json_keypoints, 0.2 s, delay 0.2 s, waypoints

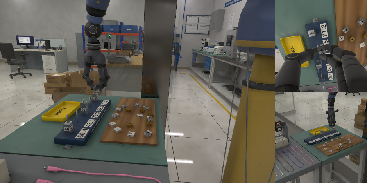R -198 -938 134, 0 0 -100, 42 91 0, 9, tips 0 -20 176, 15 18 178, -15 4 176. Base. Camera 629 -837 373, -94 12 -31, 12 99 3
{"arm": {"points": [-197.5, -938.7, 254.4, -203.7, -951.3, 134.4, -191.8, -925.3, 134.5], "thumb": [0.0, -19.9, 175.7], "index": [15.2, 18.3, 178.3], "middle": [-15.2, 4.1, 175.7]}, "base": [0.0, 0.0, 0.000]}

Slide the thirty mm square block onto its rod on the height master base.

{"arm": {"points": [-179.8, -972.3, 256.8, -184.2, -981.8, 136.8, -174.3, -964.4, 136.7], "thumb": [0.0, -7.1, 170.8], "index": [15.2, 3.3, 172.3], "middle": [-15.2, -0.4, 173.8]}, "base": [0.1, 0.2, 0.001]}
